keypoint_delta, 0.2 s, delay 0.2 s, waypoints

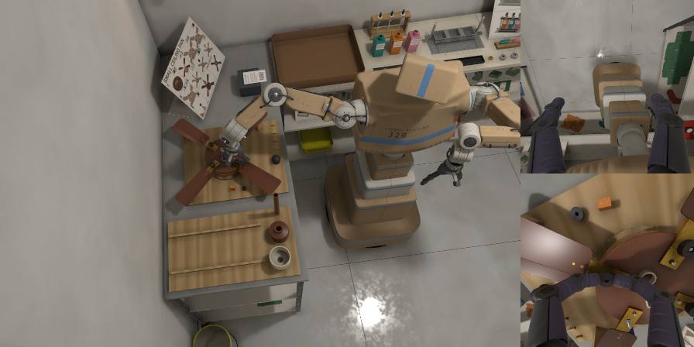R -215 1667 913, 0 100 0, -95 0 30, 16, tips 0 -17 130, 0 16 131. L 641 1602 763, 0 100 0, -99 0 -11, 126, tips 0 75 146, 0 -74 147. Base. Camera 1754, -6 89 45, 100 7 0

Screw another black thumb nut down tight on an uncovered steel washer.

R501500501496499499504499495t500499500i500501500 L500500500500500500500500500 B500500500
